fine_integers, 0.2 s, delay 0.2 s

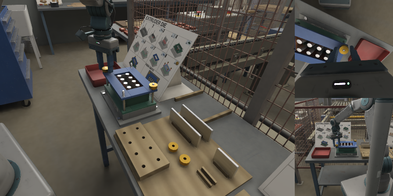R 533 129 120, -1 0 -100, -12 99 1, 39. Base. Camera 143 -404 427, 64 51 -57, 64 -76 3
53299,12926,11978,1924,-31269,-82,3888,0,0,0

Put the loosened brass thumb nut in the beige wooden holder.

53249,12945,11976,-13184,-28425,-38,3888,12,3,-1
